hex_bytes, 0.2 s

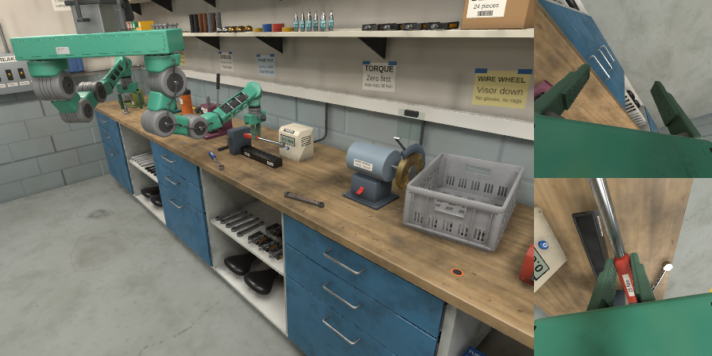R -83 566 1774, 0 100 1, -68 1 -73, 23. L -818 436 2107, 0 100 0, -100 0 10, 104. Base. Camera 731, -2 41 91, 100 5 0

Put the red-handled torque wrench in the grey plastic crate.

9A095B7448017FF785FF6800800800800800800000800800800
